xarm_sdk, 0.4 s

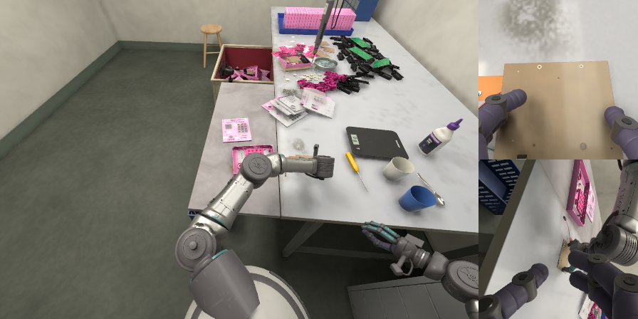R 380 -43 115, 0 91 -41, 0 41 91, 12, tips 0 -12 96, 8 12 97, -8 12 97. L 525 224 12, 49 46 -74, 62 -78 -7, 56, tips 0 36 97, 8 -25 97, -8 -38 97. Camera 28 57 611, 39 47 -79, 77 -64 0
right.set_servo_cartesian([379.7, -43.4, 114.7, 114.2, -0.1, -179.9])
right.set_gripper_position(127)
right.move_thumb(0.0, -12.0, 96.1)
right.move_index(7.6, 11.8, 97.3)
right.move_middle(-7.6, 11.7, 97.1)
left.set_servo_cartesian([525.2, 223.6, 12.5, -174.8, -41.8, 35.1])
left.set_gripper_position(571)
left.move_thumb(0.0, 35.7, 96.6)
left.move_index(7.6, -25.2, 97.1)
left.move_middle(-7.6, -37.7, 96.8)

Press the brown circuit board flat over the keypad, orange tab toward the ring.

right.set_servo_cartesian([379.8, -43.2, 114.7, 114.2, -0.1, -179.9])
right.move_thumb(0.0, -12.1, 96.4)
right.move_index(7.6, 12.4, 97.3)
right.move_middle(-7.6, 11.2, 97.0)
left.set_servo_cartesian([524.9, 224.3, 30.0, -174.3, -41.7, 34.9])
left.set_gripper_position(424)
left.move_thumb(0.0, 28.0, 96.7)
left.move_index(7.6, -29.7, 97.1)
left.move_middle(-7.6, -28.9, 97.4)
